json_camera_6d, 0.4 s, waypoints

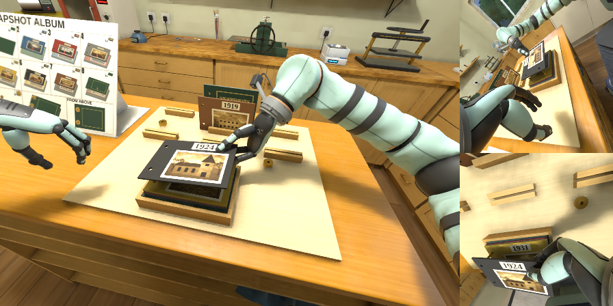R -16 -2 353, -91 35 -25, 16 81 56, 0, tips 12 33 104, 20 41 105, 7 44 105. L -294 12 316, -5 75 66, -91 24 -34, 36, tips 13 -15 104, 20 -63 105, 6 -64 105. Base. Head -10 23. Camera 336, 6 -75 -66
{"right": {"position": [-0.016, -0.002, 0.353], "rotation": [-0.394, -0.468, 0.791, 0.158, 0.813, 0.560], "gripper": 0.000, "thumb": [0.012, 0.033, 0.104], "index": [0.020, 0.041, 0.105], "middle": [0.007, 0.044, 0.105]}, "left": {"position": [-0.294, 0.012, 0.316], "rotation": [0.411, 0.621, -0.667, -0.910, 0.236, -0.341], "gripper": 0.036, "thumb": [0.013, -0.015, 0.104], "index": [0.020, -0.063, 0.105], "middle": [0.006, -0.064, 0.105]}, "base": [0.000, 0.000, 0.000], "head": [-0.176, 0.403]}

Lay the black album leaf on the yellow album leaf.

{"right": {"position": [-0.016, 0.000, 0.356], "rotation": [-0.400, -0.429, 0.810, 0.173, 0.833, 0.526], "gripper": 0.000, "thumb": [0.017, 0.062, 0.089], "index": [0.015, 0.026, 0.098], "middle": [0.004, 0.030, 0.097]}, "left": {"position": [-0.294, 0.012, 0.316], "rotation": [0.411, 0.621, -0.667, -0.910, 0.236, -0.341], "gripper": 0.036, "thumb": [0.013, -0.015, 0.104], "index": [0.020, -0.064, 0.105], "middle": [0.006, -0.063, 0.105]}, "base": [0.000, 0.000, 0.000], "head": [-0.175, 0.403]}
